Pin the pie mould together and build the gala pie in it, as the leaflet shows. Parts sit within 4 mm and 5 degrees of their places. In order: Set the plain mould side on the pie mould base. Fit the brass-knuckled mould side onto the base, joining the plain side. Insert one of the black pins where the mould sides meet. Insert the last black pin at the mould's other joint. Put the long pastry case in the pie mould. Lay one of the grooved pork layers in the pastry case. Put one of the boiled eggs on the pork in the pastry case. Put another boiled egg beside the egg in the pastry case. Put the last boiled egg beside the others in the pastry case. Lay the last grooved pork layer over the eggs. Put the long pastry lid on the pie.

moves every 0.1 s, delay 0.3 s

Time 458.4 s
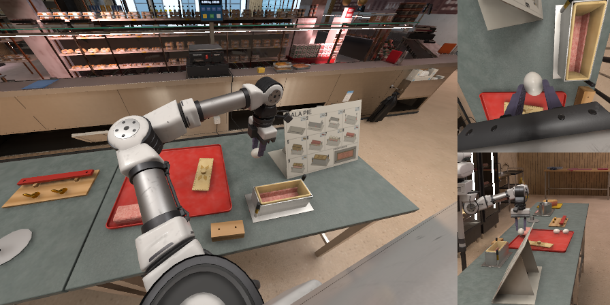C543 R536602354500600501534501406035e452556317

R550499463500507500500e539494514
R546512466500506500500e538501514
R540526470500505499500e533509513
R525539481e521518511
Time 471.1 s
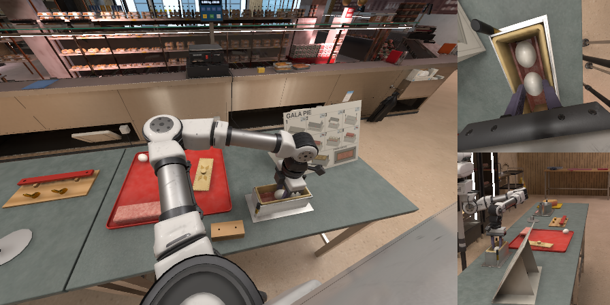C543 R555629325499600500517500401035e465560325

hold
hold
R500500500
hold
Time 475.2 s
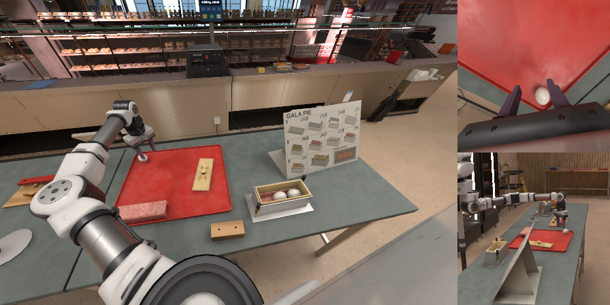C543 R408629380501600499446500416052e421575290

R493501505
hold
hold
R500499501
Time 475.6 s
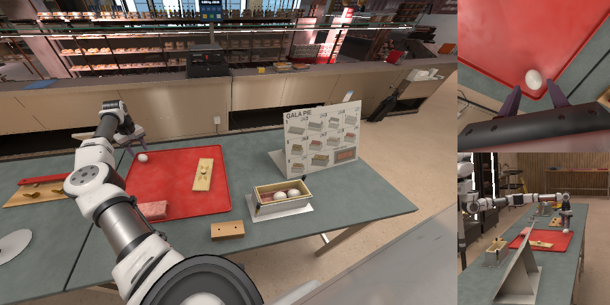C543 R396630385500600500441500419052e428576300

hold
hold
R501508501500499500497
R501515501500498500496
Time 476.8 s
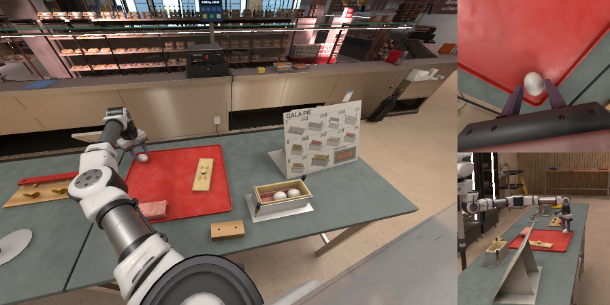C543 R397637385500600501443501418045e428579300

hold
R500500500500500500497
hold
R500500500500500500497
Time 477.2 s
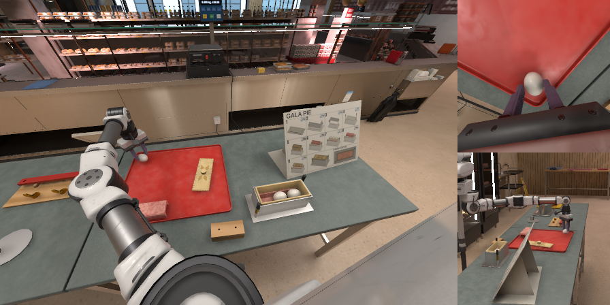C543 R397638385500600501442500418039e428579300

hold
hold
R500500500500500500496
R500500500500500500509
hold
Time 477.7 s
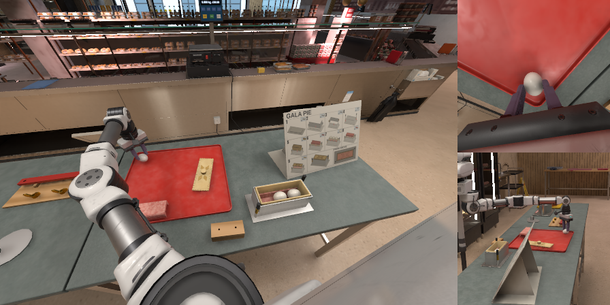C543 R397638385500600501442500418035e428579300

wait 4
R504489498500499500500
R510478496500498500500
R524471490500496500500
R538472483500494500500
R549477478500493499500
R556481476499492499500
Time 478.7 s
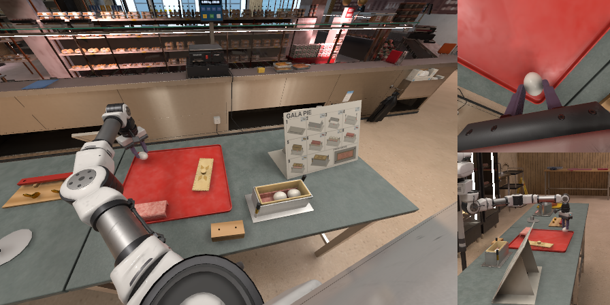C543 R399632384499600501444500417035e427577298

R559484475499491499500
R560485475499490499500e491498481
R560486474499490499500e494499487
R560486475499491499500e497495492
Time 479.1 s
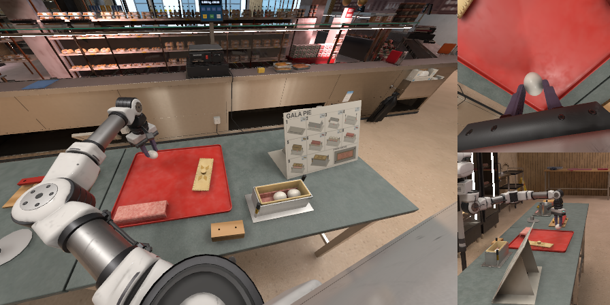C543 R420623375499600501453500412035e419573286

R560486475499491499500
R560484475500490499500
R560485475500490499500
R561485475499491499500
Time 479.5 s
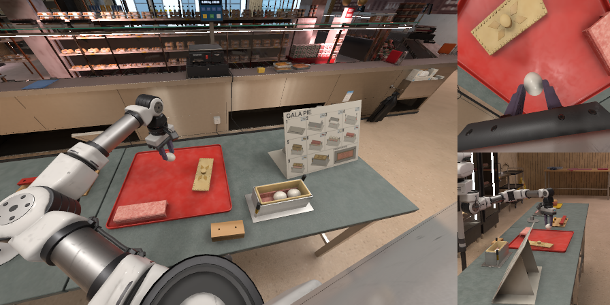C543 R444617365499600500465500406035e416570279

R561485475499491499500
R561485475500491499500
R561485475500491499500
R561485475499490499500
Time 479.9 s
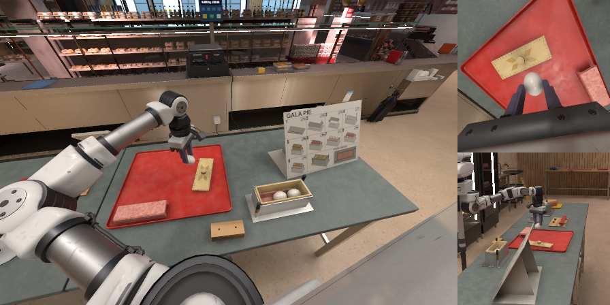C543 R468610354499600500478500402035e417566280

R561485475499490499500
R560485475500491499500
R560485475500491499500
R561487475499491499500
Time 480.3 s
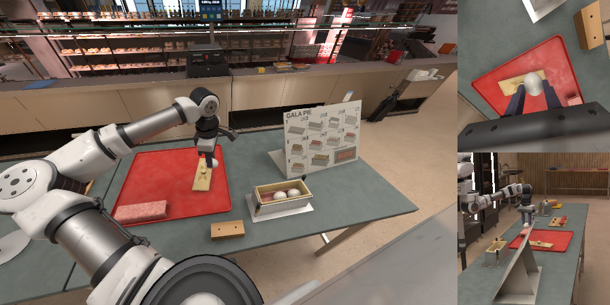C543 R492604344499600500492500400035e421559286

R562490475499491500500
R561495475500491500500e538483532
R558506475500491499500e538502537
R552520478500491499500e537510536
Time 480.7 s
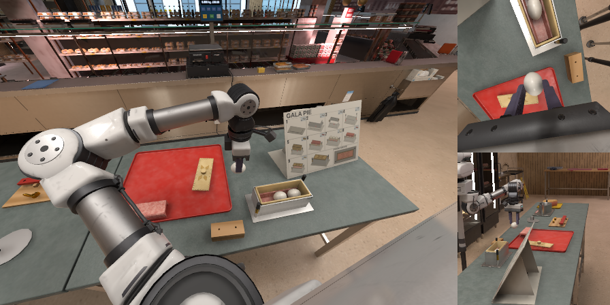C543 R517599333500600500505500400035e432550297

R535537486499494499500
R517548493
R504546498500499499500
R500536500
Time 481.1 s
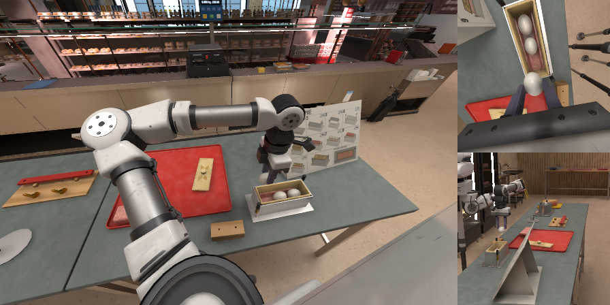C543 R539603324499600500517500401035e448548311

R500520501
hold
hold
hold
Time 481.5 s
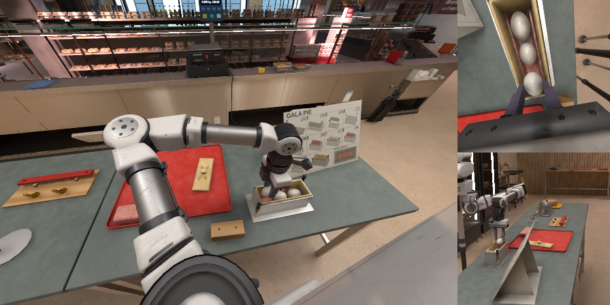C543 R541620323500600500518500402035e451554316

hold
R499503500
R499507500500500501500
R500512500
R501515500
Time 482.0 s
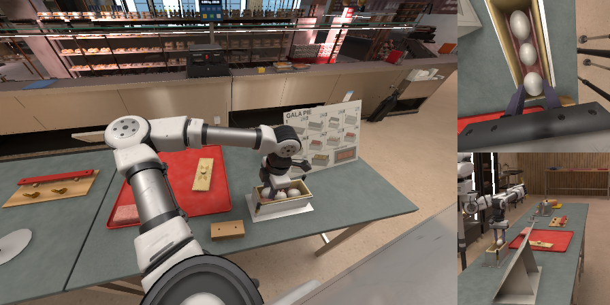C543 R541621323500600500518500402035e451555316

R500516500
R499514500
R499510500
R500507500500500500510
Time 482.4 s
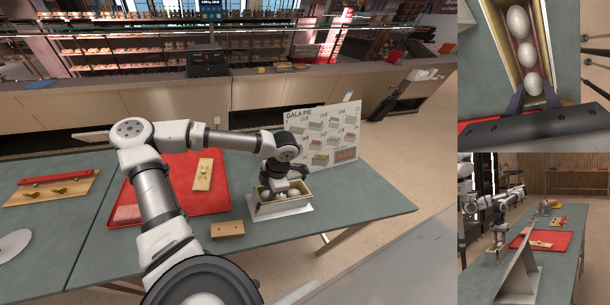C543 R541626323499600500518500402035e452557317

R501504500500500500503
hold
R500500500
hold
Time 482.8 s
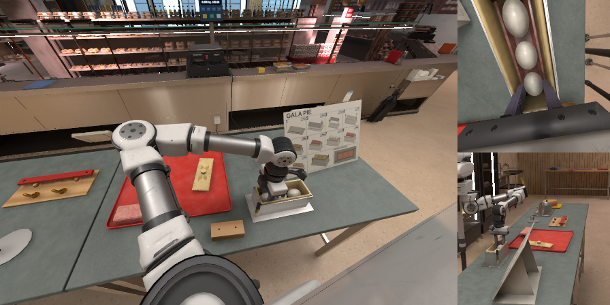C543 R541630323499600500518500402036e452559318

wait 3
R500500500500500500497
R500500500500500500496
R500493500
R500480500
R499464500
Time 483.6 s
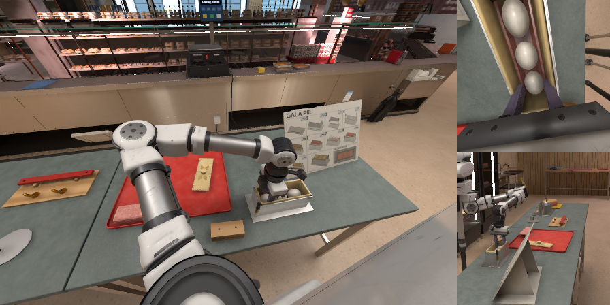C543 R541630323499600500518500402038e452559318

R498451499
R486454498500500500538
R465468497
R447487496
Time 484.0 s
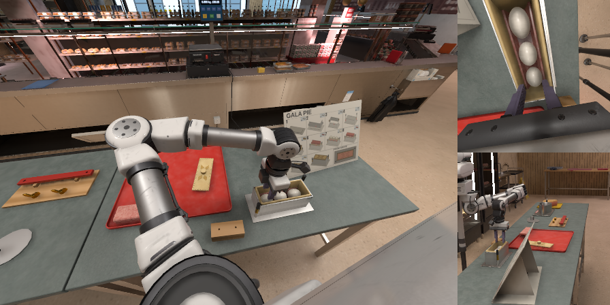C543 R541620323499600500518500402034e451555317

R439502495499501500500
R437511495
R437513495e453525447
R437514495
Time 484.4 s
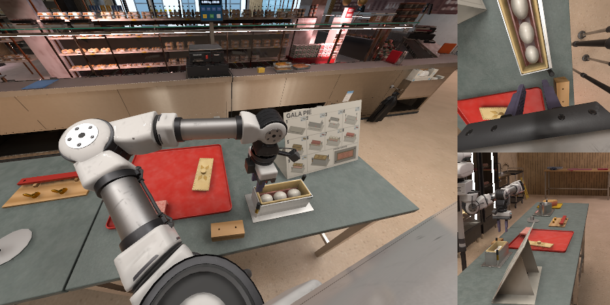C543 R526609321500600500518500402038e440551306

R438514495
R438514495500501501500
R438514495
R437514495
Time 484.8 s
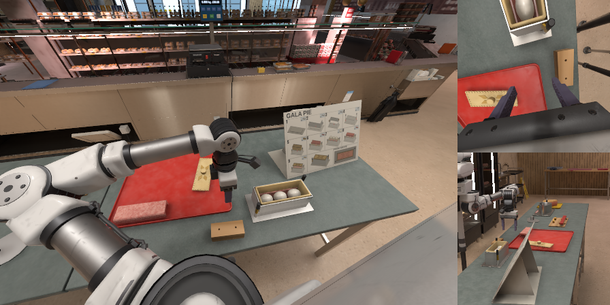C543 R500615320500600499517499402072e420561284

R437514495
R438513495
R438514495
R438514495500501500500
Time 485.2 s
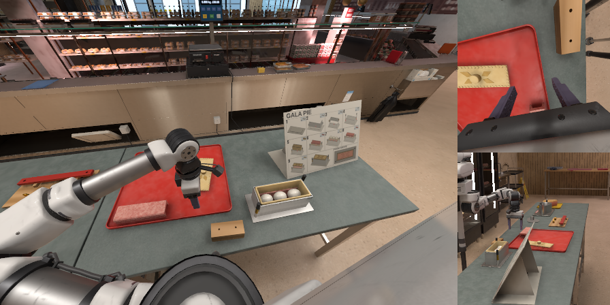C543 R475620318500600500516500401072e410569258

R438514495
R440512495
R445512496
R455510497501501501500
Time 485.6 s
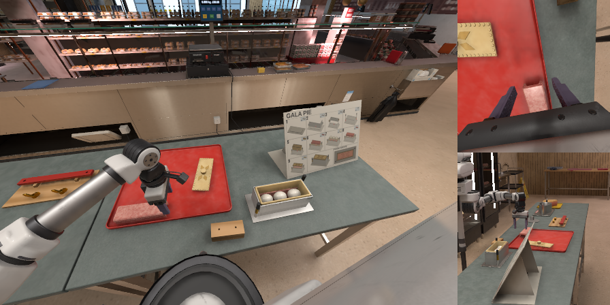C543 R449626316501600499516499401072e408576237

R467508497
R479504498500500501500
hold
hold
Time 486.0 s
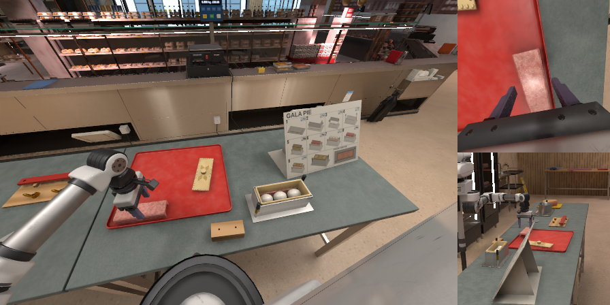C543 R429631314501600500515500401072e410579226

hold
hold
R500506501500500500497
R500512501500500500496
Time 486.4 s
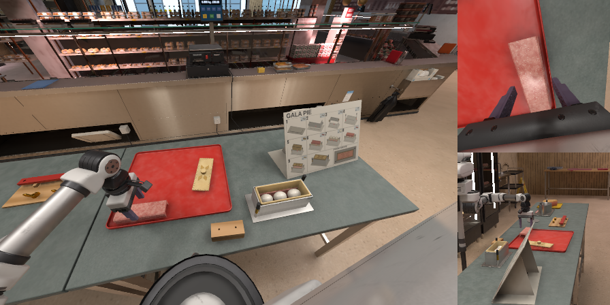C543 R425631314500600500515500401072e410580224

R501515501
R501512501
R500508500501500500497e501509500
hold
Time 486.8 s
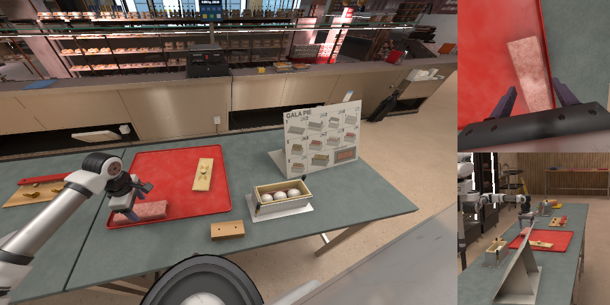C543 R425634314500600500515500401071e410581225

hold
R500499500500500500497
hold
R500500500500500500497
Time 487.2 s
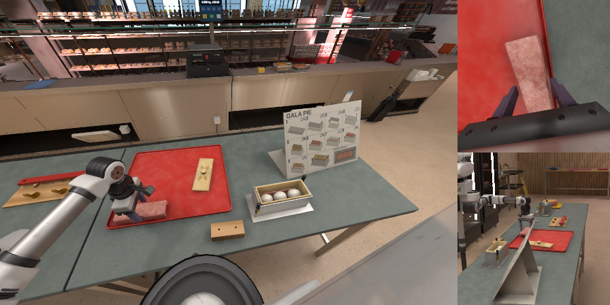C543 R425637314500600501515501401065e410584224

hold
R500500500500500500497
hold
R500500500500500500497
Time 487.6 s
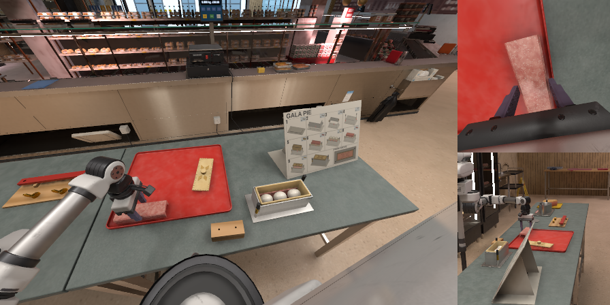C543 R425637314500600501515501401059e410584224

hold
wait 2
R505489500
R512479501
R527472503
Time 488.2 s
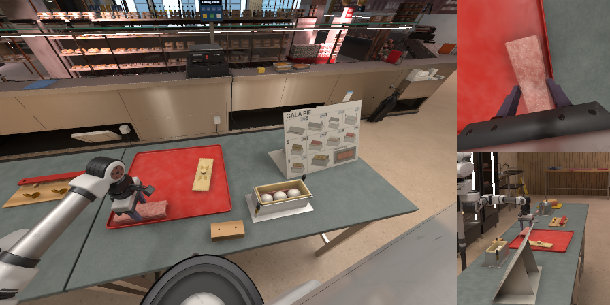C543 R425637314500600501515501401055e410584224

R542473505
R555477505
R561483506
R564486506500499500500
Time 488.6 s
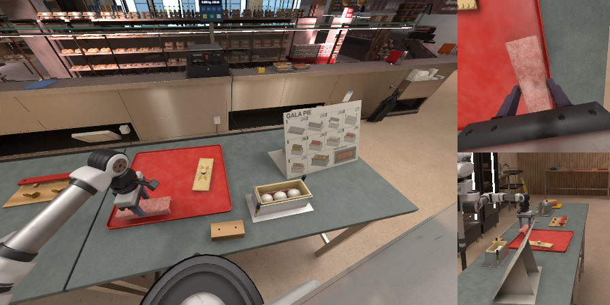C543 R433629315500600501515501401055e410580226

R565487506
R565487506
R565487506e506486557
R565487506499499499500
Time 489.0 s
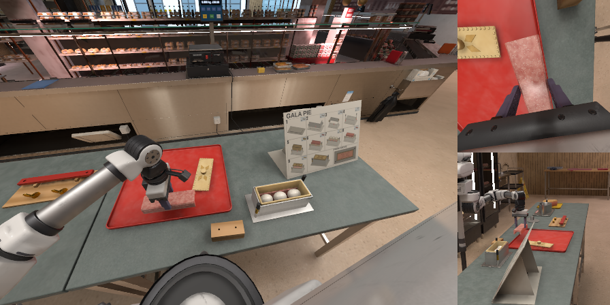C543 R457622317499600501516501401055e409574239

R565487506
R565486507
R566486506
R565486506
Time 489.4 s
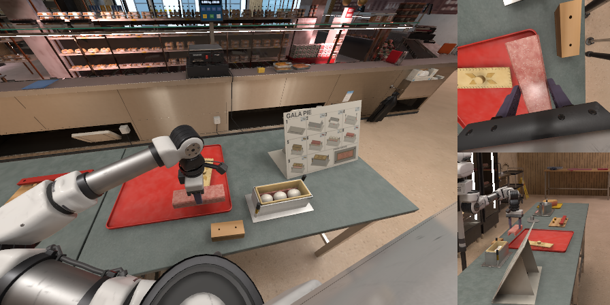C543 R483617319499600500517500401055e411567261

R565487506
R565487507500499499500
R565487507
R566488506
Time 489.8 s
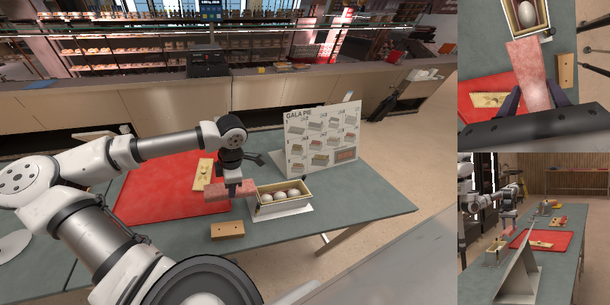C543 R510611321499600500517500401055e423558288

R565492506e558489542
R560502505500499500500
R552512505
R534519504
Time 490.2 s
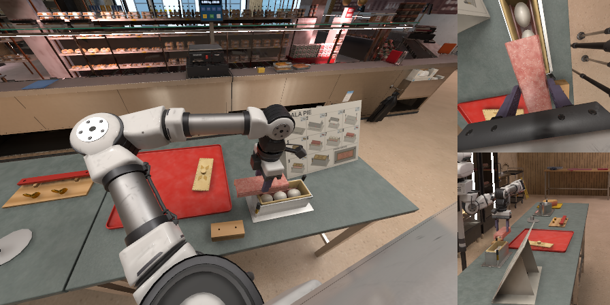C543 R536607323499600500518500402055e444549309

R518522503501500499500
R505515502
R501506501
hold
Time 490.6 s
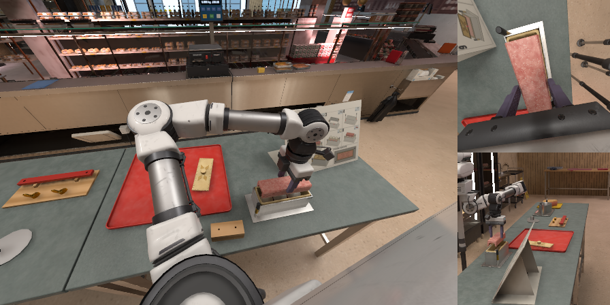C543 R554612325499600499519500402055e464548321

hold
R500501501
R500503501
R500506501
R500509500
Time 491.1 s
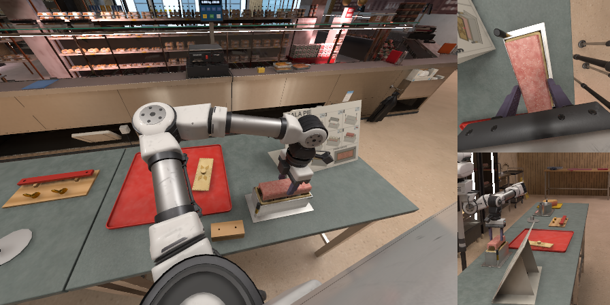C543 R555615325499600500519500402055e465550322

R500510500
R500511500
R500510500
R500509500
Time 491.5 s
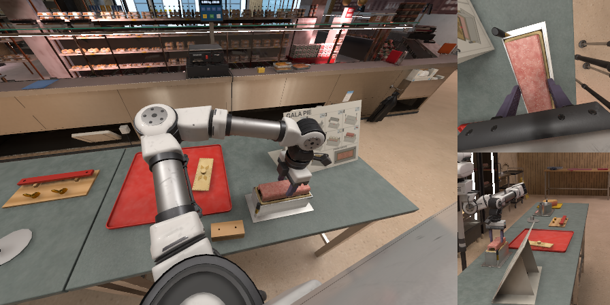C543 R555618325499600500519500402055e465551323

R500506500
R500504500500500500509
R500502500
hold
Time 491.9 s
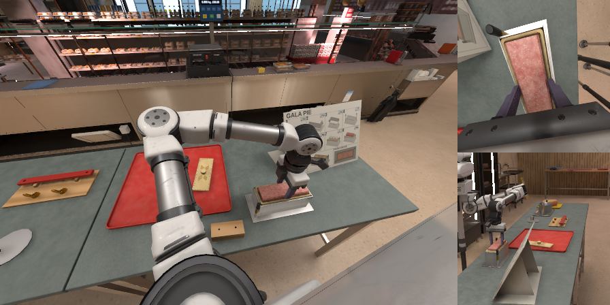C543 R555622325500600500519500402055e465553323

hold
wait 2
R497490501500498500500
R491480503500496500524
R477478510500489500500
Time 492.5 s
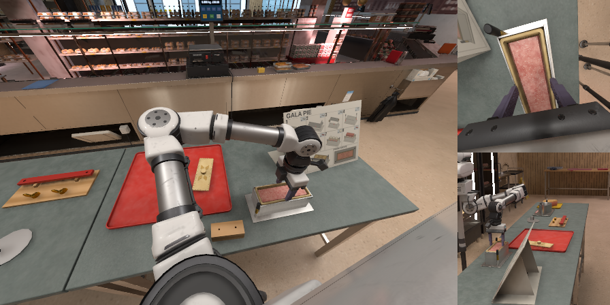C543 R555623325500600500519500402064e465554324

R464484517500482500500
R453495522500477500500
R447505524500475500500
R445512525500474500500
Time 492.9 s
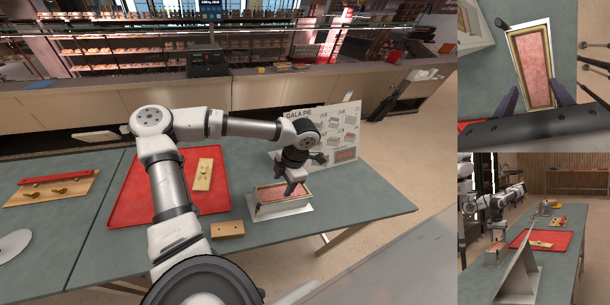C543 R551617327500600500526500403064e461551321

R445515525500473500500
R446515525500473500500
R446515525500474501500
R446515525500474501500
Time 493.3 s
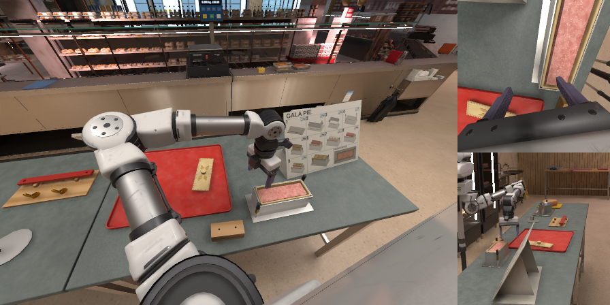C543 R531618337500600500557500418088e444550310

R446516525500474500500
R445516525501474500500
R446515524501474500500
R451513522500476500500
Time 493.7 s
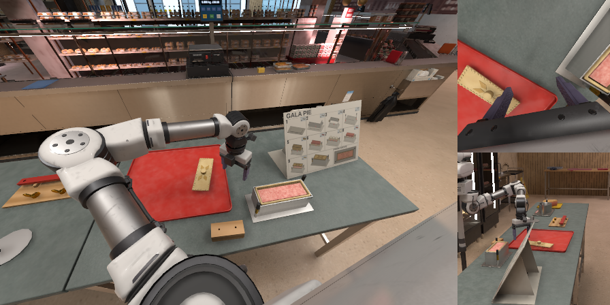C543 R509624347500600499583500445088e433553300

R457512520500479500500
R467509516500484501500
R476507511500488501500
R488503505
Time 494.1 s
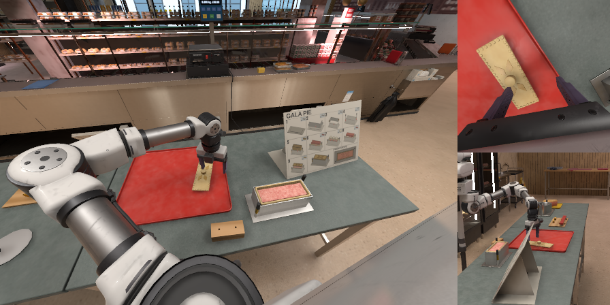C543 R487630357500600500598500479088e426556292

hold
hold
hold
R500506500501500500497
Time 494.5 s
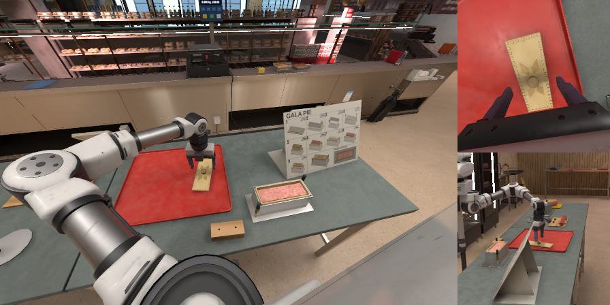C543 R477633362500600499600500496088e424557290

R500513499501500500496
R500517499
R500517500
R500516500500500500497
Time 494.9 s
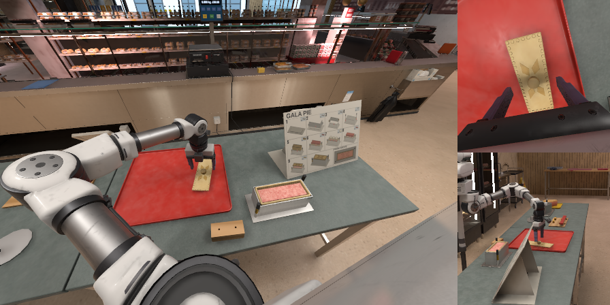C543 R477635362500600500600500496088e424558290

R500514500
R500508500
hold
R500500500
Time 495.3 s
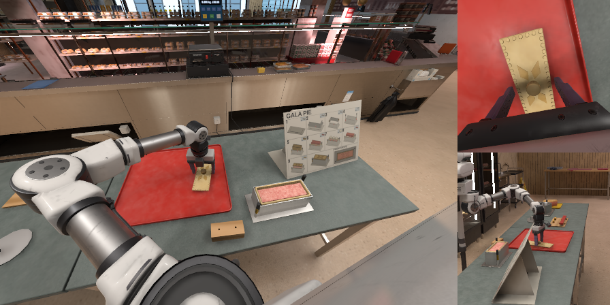C543 R477641361500600500600500496081e424561291

R500500500500500500497
hold
R500500500500500500497
hold
